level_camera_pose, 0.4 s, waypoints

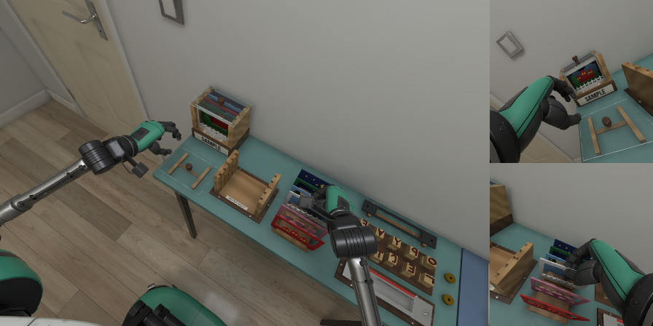R 240 583 256, -18 95 26, 54 -13 83, 0, tips 15 41 124, 24 53 125, 7 54 125, -10 40 63, -21 39 57. L -171 596 440, 35 88 33, -41 46 -79, 34, tips 15 -23 125, 24 -71 125, 6 -72 125, -10 -40 66, -21 -39 59. Base. Camera 726, 7 84 54, 100 -9 0
R560646314482595526554487583000t500500500i500500500m500500500r500500500l500500500 L457649360535588533459546421034t500500500i500500500m500500500r500500500l500500500 B500500500

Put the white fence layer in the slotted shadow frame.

R560634314482595526554487583000t502517493i497490496m499492496r500500495l501500497 Lt500499499r499500500
